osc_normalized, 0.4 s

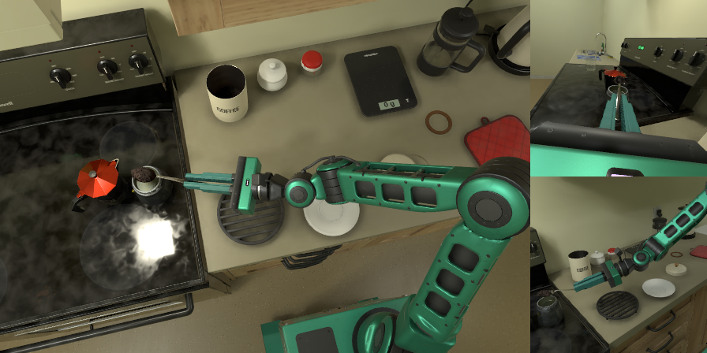R 739 349 117, 35 91 -21, 93 -36 -1, 10. Camera 415 236 1023, 31 -7 -95, -22 -98 0

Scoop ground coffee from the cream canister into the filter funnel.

[0.013, -0.005, 0.043, -0.232, -0.069, 0.016, 1.00]
